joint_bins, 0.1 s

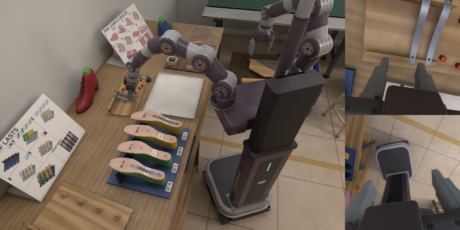R joints -11 -16 28 113 0 54 11, 322 -135 1110, 0 0 -100, 0 -100 0, 94. L joints 54 41 19 76 -5 32 16, 360 617 945, 9 20 -98, 91 -42 -1, 45. Torso joints 741. Base. Camera -734 604 1946, 65 -13 -75, -25 -97 -4

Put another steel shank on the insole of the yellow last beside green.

128 128 128 128 128 128 128 255 126 135 126 121 127 128 130 123 128 128 128 128
